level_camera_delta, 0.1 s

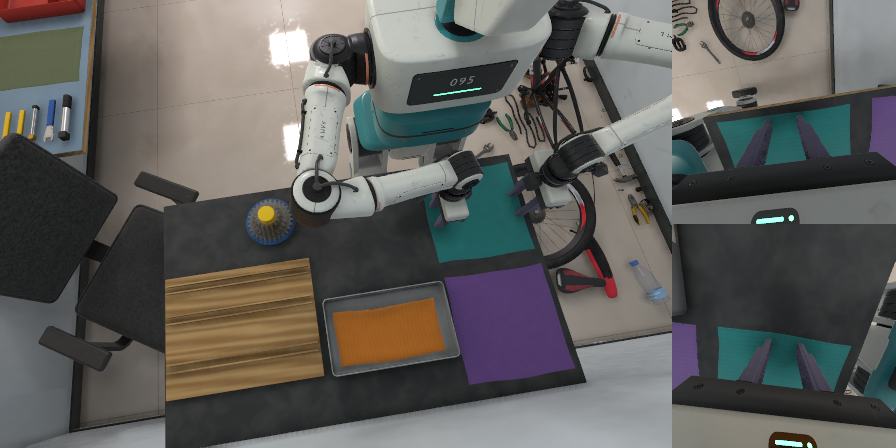R 241 919 331, 4 100 1, -15 0 99, 45. L 453 919 361, -4 100 0, 14 1 -99, 45. Base. Camera 939, -2 95 32, 100 3 0

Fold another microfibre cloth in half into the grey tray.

R500506502500500500500 L500505501 B500500500
